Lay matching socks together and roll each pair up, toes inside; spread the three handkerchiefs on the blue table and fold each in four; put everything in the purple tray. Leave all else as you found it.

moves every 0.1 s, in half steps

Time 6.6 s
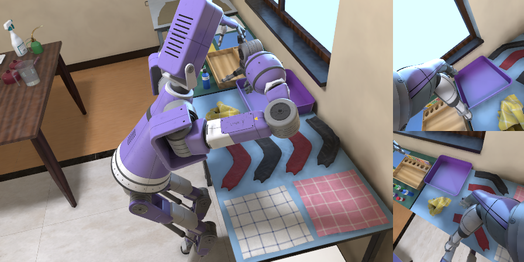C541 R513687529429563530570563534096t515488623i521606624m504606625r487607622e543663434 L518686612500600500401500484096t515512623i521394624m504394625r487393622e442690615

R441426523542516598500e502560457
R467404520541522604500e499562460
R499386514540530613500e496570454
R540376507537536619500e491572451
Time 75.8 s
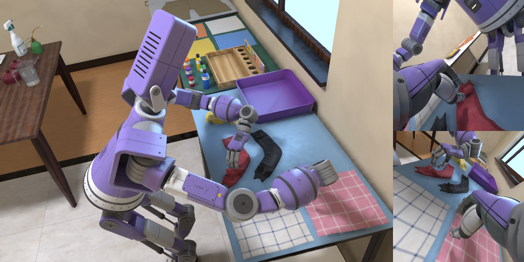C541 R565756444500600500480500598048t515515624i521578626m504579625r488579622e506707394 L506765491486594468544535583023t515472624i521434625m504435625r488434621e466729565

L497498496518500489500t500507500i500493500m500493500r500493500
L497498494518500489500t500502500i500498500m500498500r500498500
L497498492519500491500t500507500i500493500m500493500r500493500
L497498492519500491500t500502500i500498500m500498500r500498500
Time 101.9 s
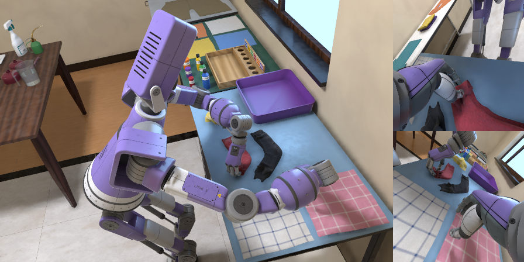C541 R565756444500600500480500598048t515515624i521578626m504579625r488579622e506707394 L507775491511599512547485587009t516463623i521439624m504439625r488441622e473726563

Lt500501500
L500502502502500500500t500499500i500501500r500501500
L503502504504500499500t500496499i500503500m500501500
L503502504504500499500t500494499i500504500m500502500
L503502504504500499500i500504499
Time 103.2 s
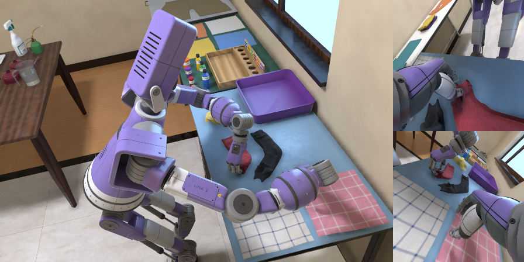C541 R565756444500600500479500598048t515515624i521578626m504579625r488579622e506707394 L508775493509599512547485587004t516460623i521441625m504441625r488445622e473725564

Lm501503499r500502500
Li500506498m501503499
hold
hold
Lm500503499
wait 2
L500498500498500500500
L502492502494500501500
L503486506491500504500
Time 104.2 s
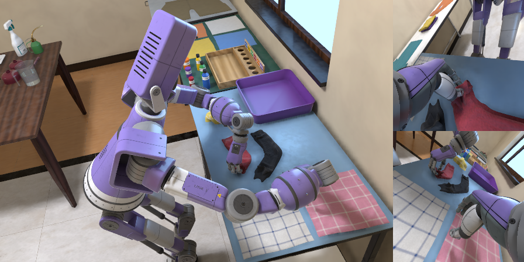C541 R565756444500600500480500598048t515515624i521578626m504579625r488579622e506707394 L508774493509599510547487587003t516460623i521442625m504442625r488446622e473725564

L505480507487500506500t500493498
L508478509483500509500
L508478511481500509500
L508480513479496510500m500503499
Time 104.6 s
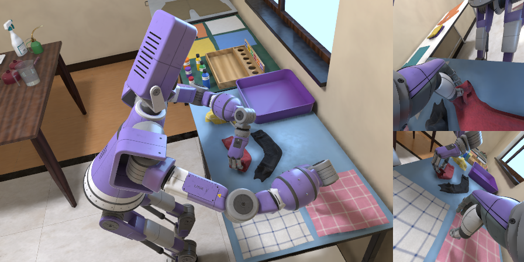C541 R565756444500600500480500598048t515515624i521578626m504579625r488579622e506707394 L509770494504600499547499588003t516460623i521442625m504442625r488446622e471724566

L509482515478494512500
L509484519474494513500r500501500
L510486521474494513500
L510490521474492513500
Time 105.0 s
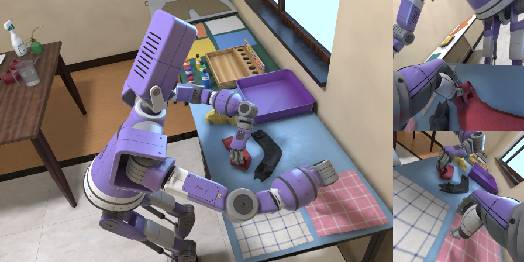C541 R565756444500600500480500598048t515515624i521578626m504579625r488579622e506707394 L511766497496598481543519588003t516460623i521442625m504442625r488447622e468723569

L510494521476492512500
L512500522475488510500
L512502522477486508500
L512504522477484508500
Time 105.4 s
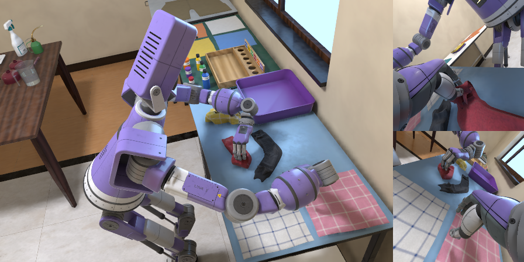C541 R565756444500600500480500598048t515515624i521578626m504579625r488579622e506707394 L513765501491593464534537587003t515460623i521442625m504442625r488447622e464725570

L512504524477484508500e483502505
L510506525479484508500
L506506523479484508500
L502512520481482505500
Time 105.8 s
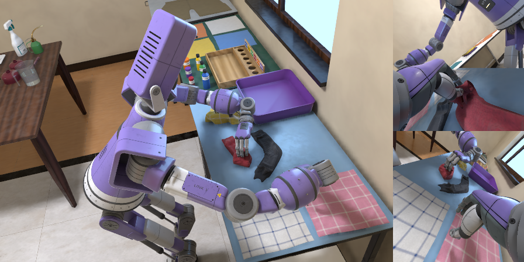C541 R565756444500600500479500598048t515515624i521578626m504579625r488579622e506706394 L515766505491585448521552583002t515460623i521442625m504442625r488447622e460726571

L499514518484480503500
L497518519486480502500m500504498
L495520517486484502500
L496518513490488502500t501493498
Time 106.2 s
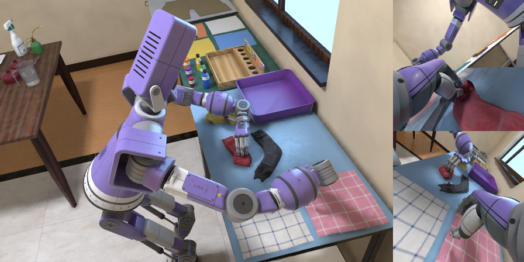C541 R565756444500600500480500598048t515515624i521578626m504579625r488579622e506706394 L515769509497579438509562578002t515459623i521442625m504443625r488447622e454728572

L497514507494492501500m500503499
L498506502496496501500
L498502500498498500500
L500500500i500506498
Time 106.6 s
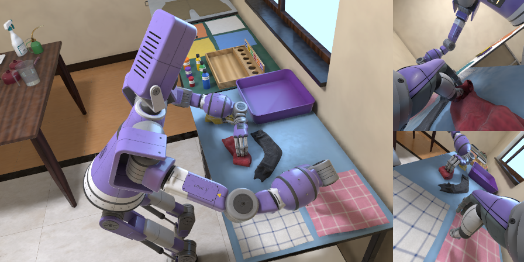C541 R565756444500600500480500598048t515515624i521578626m504579625r488579622e506706394 L514771509499576436506564576002t515459623i521442625m504442625r488447622e452729571

hold
hold
Lm500504498
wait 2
L498502502500496500500
L499504504500492500500
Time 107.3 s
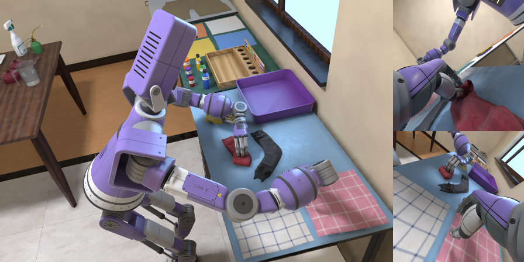C541 R565756444500600500480500598048t515515624i521578626m504579625r488579622e506706394 L514771510500577436504564577002t515459623i521442625m503443625r488447622e451729572

L497504507500490500500
L497504507498490500500
L499504504498490500500
L499506504500492500500
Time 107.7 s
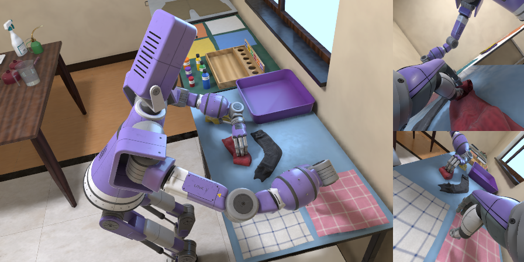C541 R565756444500600500480500598048t515515624i521578626m504579625r488579622e506706394 L514772511504576435500565576002t515459623i522442625m503443625r488447622e448729573

L501504504500494500500
hold
hold
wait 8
L500500500502500500500
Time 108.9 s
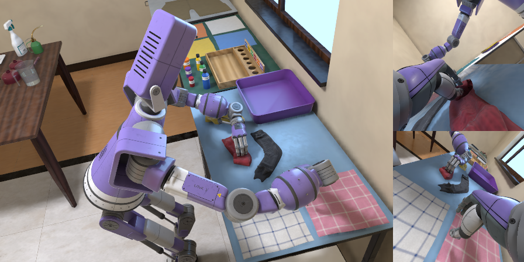C541 R565756444500600500480500598048t515515624i521578626m504579625r488579622e506706394 L514772511506576435498565576002t515459623i522442625m503443625r488447622e447729573

L498500498506500501500m501503499
L498498498510500500500t501495498i499505499r500499500
L500498500514500500500t501502500i499501500m500499500r500495500
L500498500518500501500t500506501i500499500m500498500r500493500
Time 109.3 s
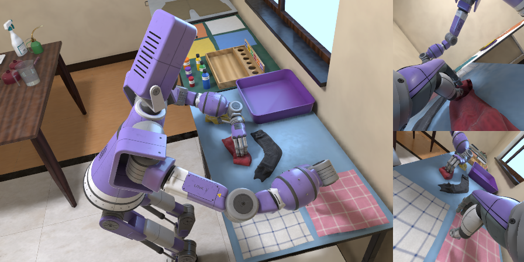C541 R565756444500600500480500598048t515515624i521578626m504579625r488579622e506706394 L514772511506580441498560580003t515460623i521442625m504443625r488446622e447727574

L500498500518500501500t500507501i500497500m500497500r500493500e507476517
L500498500518500501500t500508501i500495500m500496500r500494500
L500498500518500501500t500507501i500497500r500497500
L498498498518500501500t500508500i500496500m500496500r500496500
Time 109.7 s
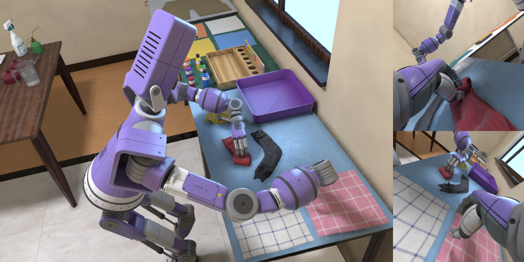C541 R565756444500600500480500598048t515515624i521578626m504579625r488579622e506706394 L514772512505588452497548588015t515468624i521438625m504439625r488438622e448722578

L500498500518500501500
L500498502518500501500t500507500i500496500m500496500r500496500
L500498502518500499500t500504500m500497500r500497500
L500498500518500499500t500501500i500496500m500496500r500496500
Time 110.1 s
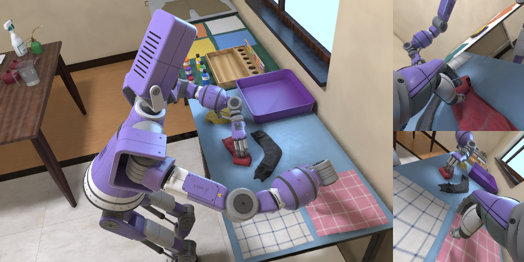C541 R565756444500600500479500598048t515515624i521578626m504579625r488579622e506706394 L514772512505593464497536593026t515475624i521435625m504435625r488434622e449719580

L500500502518500501500t500501500i500496500m500496500r500496500
L498498502518500501500r500496500
L498498502516500501500t500502500i500497500m500497500r500497500
L500498502518500501500t500502500i500497500m500497500r500497500
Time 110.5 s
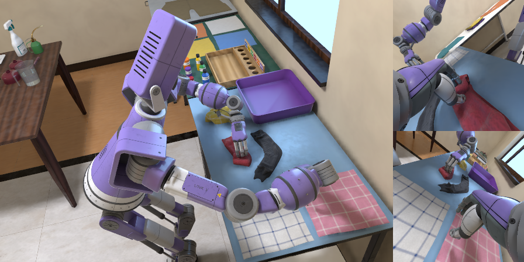C541 R565756444500600500479500598048t515515624i521578626m504579625r488579622e506706394 L514772513504597475497525597030t515476624i521431625m504431625r488430622e450716581

L500498502518502501500t500503500m500497500
L500492500518502501500t500503500i500497500m500496500r500497500
L500486498516500501500t500503500
L501470496516498499500t500504500i500496500m500496500r500496500
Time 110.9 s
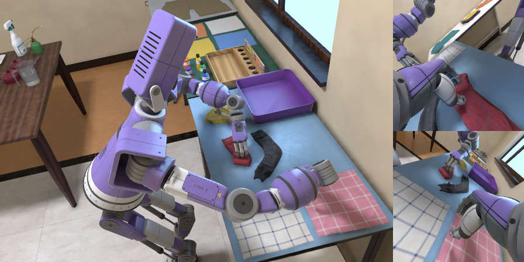C541 R565756444500600500480500598048t515515624i521578626m504579625r488579622e506706394 L514770513503599489497511599038t515479624i521427625m504426625r488426622e453715581

L501460494514500500500
L500466490516500501500
L500478488516500501500
L499488484516500501500
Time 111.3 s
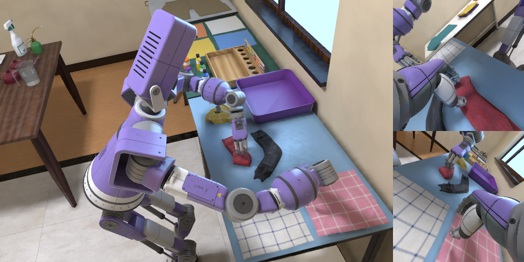C541 R565756444500600500480500598048t515515624i521578626m504579625r488579622e506706394 L514764512503600499497501600043t514482624i521424625m504424625r488424622e457713581

L501490482518502501500
L500494480518500501500
L500494480516500499500
L501496484512500500500
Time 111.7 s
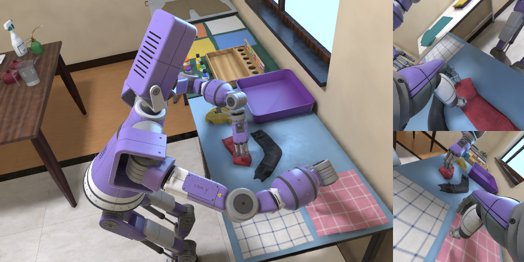C541 R565756444500600500479500598048t515515624i521578626m504579625r488579622e506706394 L514763509503599513497487599044t514482624i521424625m504424625r488424622e462715578

L502498489508500499500
L499500494504500499500
hold
L500500500
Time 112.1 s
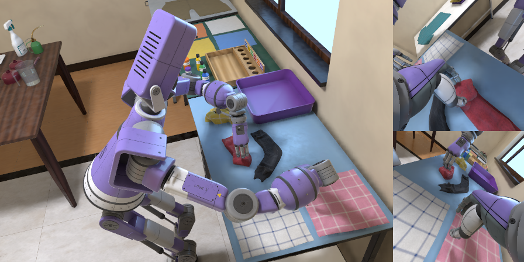C541 R565756444500600500479500598048t515515624i521578626m504579625r488579622e506706394 L514762507503598517497483599044t514482624i521424625m504424625r488424622e464715576

hold
hold
L501502494502502500500
L500504488504504501500t501499500r500501500
L500508480506508501500i500501500m500501500
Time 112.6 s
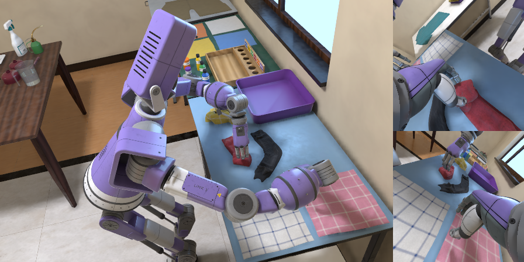C541 R565756444500600500480500598048t515515624i521578626m504579625r488579622e506706394 L514763506503598519499481598043t515482624i521424625m504424625r488424622e466716575

L501510473508512499500t500498500i500502500m500502500r500502500
L501516471510514500500t500496500m500501500
L502518475510514500500t500498500m500502500r500502500
L500520480510516500500t500498500m500501500
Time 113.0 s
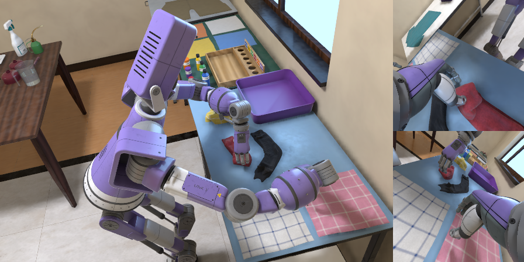C541 R565756444500600500480500598048t515515624i521578626m504579625r488579622e506706394 L514766501505597525509474596038t515479624i521426625m504426625r488426622e471719569

L498520488510514498500t500494499i500503500m500502500r500502500
L499524494504508499500t500501500i500499500m501500500
L500530500t500496500i500502500m500501500r500502500
L500530502496502501500t500501500m500502500e494504503
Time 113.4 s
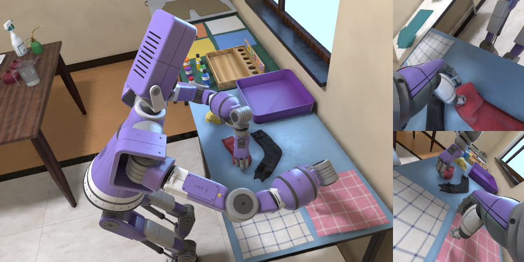C541 R565756444500600500479500598048t515515624i521578626m504579625r488579622e506706394 L514771500507596527514472595035t515477624i521427625m504427625r488428622e473722567

L500524502494500501500t500499500i500501500m500501500r500502500
L501518504486500502500t500494499i500503500m500502500r500504500
L501510506478500502500t500499500m500503500r500502500
L501506506478500502500t500498500i500501500m500501500r500503500
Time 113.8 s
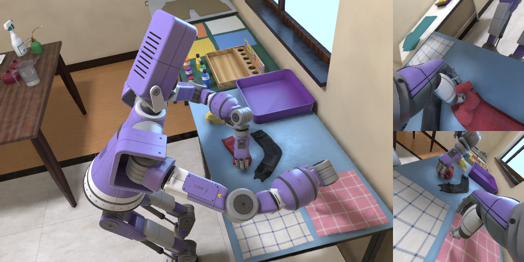C541 R565756444500600500480500598048t515515624i521578626m504579625r488579622e506707394 L514775500506598517514483597029t515474624i521430625m504430625r488431622e470722569

L501502504484500503500t500502501i500501500m500501500r500499500
L500502502t500499500r500503500
R500500500 Lt500495499i500503500m500502500
Lt500502500i500501500m500501500r500499500
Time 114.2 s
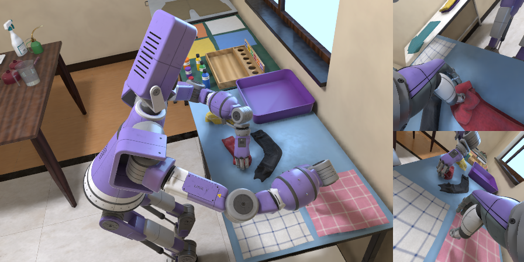C541 R565756444500600500480500598048t515515624i521578626m504579625r488579622e506707394 L514775500505599512515487598026t515472624i521432625m504430625r488433622e468722570

Lt500503501
Lt500504501
Lt500504501
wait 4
Lt500499500i500501500m500502500r500501500
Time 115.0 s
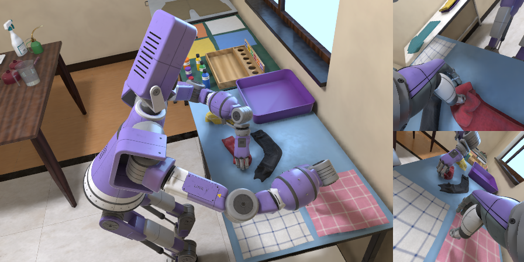C541 R565756444500600500480500598048t515515624i521578626m504579625r488579622e506707394 L514775500505599512515487598030t515476625i521431625m504431625r488430622e468722570

L500502502502500500500t501495499m500501500r500505500
L499502504504500499500t500497500m500502500r500503500
Lt500497500m499500500r500505500
L501500504502498498500t500494499i500502500m500501500
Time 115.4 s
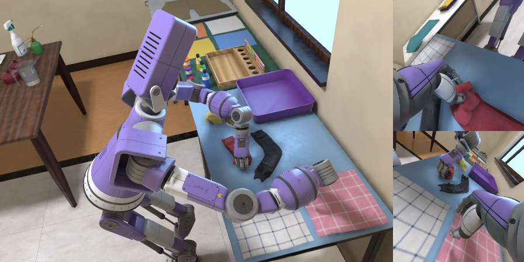C541 R565756444500600500480500598048t515515624i521578626m504579625r488579622e506707394 L514775501505599514514485598026t515473624i521432625m504432625r488435622e468722570

L501500504504498497500t501490497i500505499m500503499r500503500
L501502504t501489497i500506499m500504499
L500502502r500502500
L501500504
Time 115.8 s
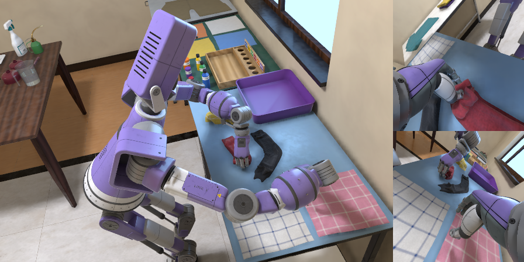C541 R565756444500600500480500598048t515515624i521578626m504579625r488579622e506707394 L515775502506599516513484598011t515463622i521438624m504436624r488438622e468721570

L499500504498500500500i500502500m500502500r500502500
L499500506496500501500t500497500
L501500506496500501500i500502500r500502500
L501498506496500501500t500497500i500503500m500502500
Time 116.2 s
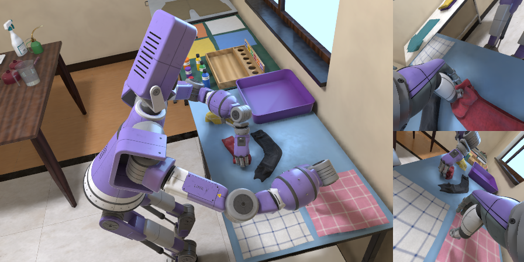C541 R565756444500600500480500598048t515515624i521578626m504579625r488579622e506707394 L515775503506599513514486598008t516461622i521439624m504437624r488439622e467721571

L501498506t500497499i500503499r500502500
Lt500497499i500504499m500503500r500502500
Lt500496499r500502500
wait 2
Li499504499m500502499r500502500
hold
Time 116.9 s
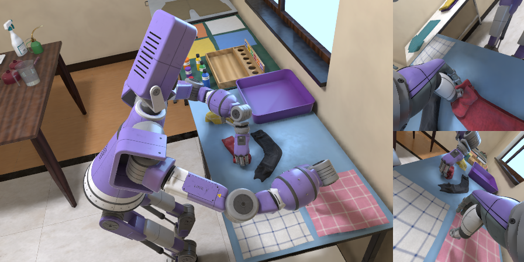C541 R565756444500600500480500598048t515515624i521578626m504579625r488579622e506707394 L515775504506599513514487598005t516461622i521441624m504440624r488443622e466720572

Lt500496499
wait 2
Lt501495499
Lm501502500
L500498500498500500500
L502494500496500501500m500503500
L502490502492498501500t500495498i500505499r500501500
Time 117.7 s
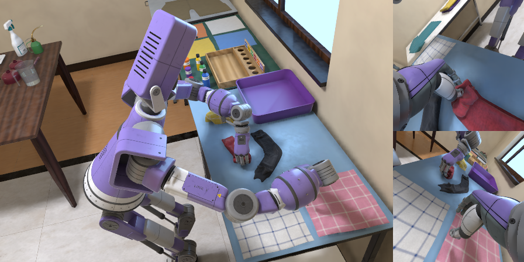C541 R565756444500600500480500598048t515515624i521578626m504579625r488579622e506707394 L515774503505599511514489598005t516460623i520441625m504441625r488444622e466720572

L503482504486496502500t500494498
L503478506484496503500r500502500
L503476508482494503500
L504478509480492502500i500505498m500503499
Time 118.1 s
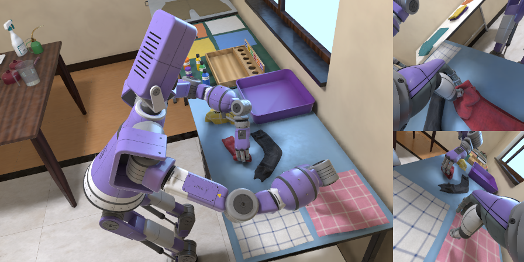C541 R565756444500600500480500598048t515515624i521578626m504579625r488579622e506707394 L515769504503600499510500599004t516460623i521441625m504441625r488445622e464719574

L502480512478490502500
L501482516476488500500
L497484519476488500500
L496486523476486500500
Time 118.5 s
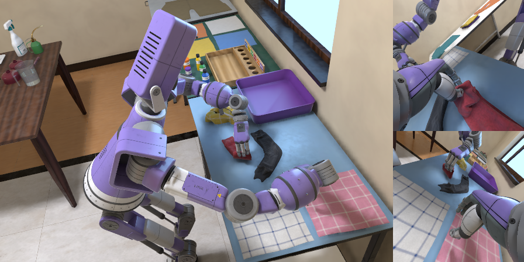C541 R565756444500600500480500598048t515515624i521578626m504579625r488579622e506707394 L515766507504598483502517598004t515460623i521441625m503442625r488446622e457716579

L496488525476486502500
L495492527474486501500
L494498525475486498500
L494502525477484498500
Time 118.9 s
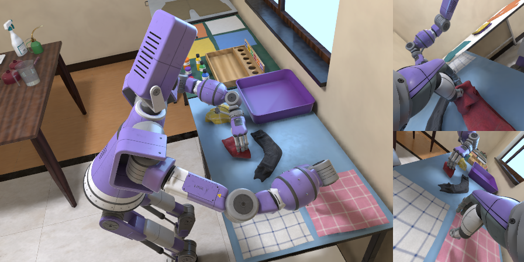C541 R565756444500600500480500598048t515515624i521578626m504579625r488579622e506707394 L514764512507594466492534594004t515460623i521441625m503442625r488446622e449714582

L494502525479484498500
L493504528479484498500
L493504530477486498500e465492508
L493504528479486498500
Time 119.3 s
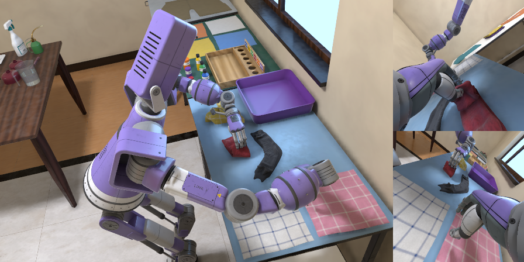C541 R565756444500600500480500598048t515515624i521578626m504579625r488579622e506707394 L513764517513587453483549586004t515460623i521441625m503442625r488446622e441713584

L492506526483486497500
L491510520485488497500
L493514518487490496500i500505499
L493518518489490498500
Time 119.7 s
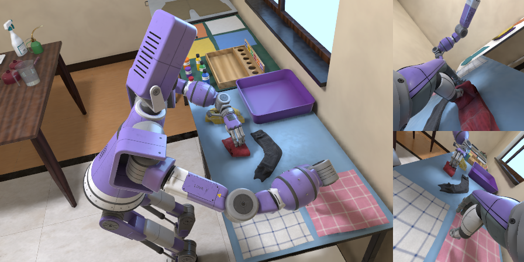C541 R565756444500600500480500598048t515515624i521578626m504579625r488579622e506707394 L512766521520582446477558578004t515460623i521441625m503442625r488446622e435714584

L493520518491490497500
L494518511493492497500t501493498i499506498e478522488
L495514507496494499500e479522487
L497508505498496500500e488516490
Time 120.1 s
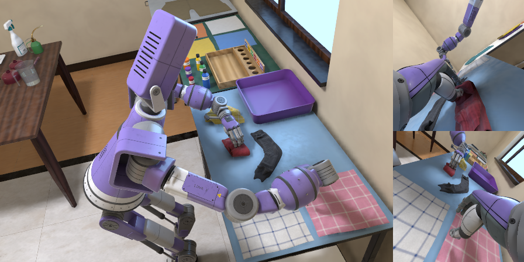C541 R565756444500600500480500598048t515515624i521578626m504579625r488579622e506707394 L511769523523579443474561575004t515460623i521441625m503442625r488446622e431717582

Li500506498e495506497
Lr500501500
hold
hold
L500502500
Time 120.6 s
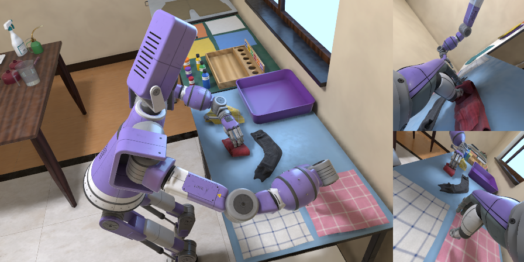C541 R565756444500600500480500598048t515515624i521578626m504579625r488579622e506707394 L511770523524579443473561574004t515460623i521441625m503442625r488446622e430718582

L498506502500498498500
L499508504
L499506504
L499506504500498500500m501503499
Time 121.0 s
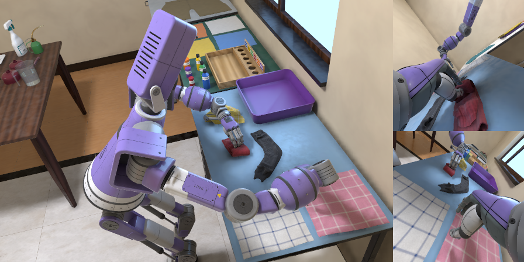C541 R565756444500600500480500598048t515515624i521578626m504579625r488579622e506707394 L510771524525579444473562574004t515460623i521441625m503442625r488446622e429719581

L496506503
hold
L500500500504500501500
L502500500509500505500
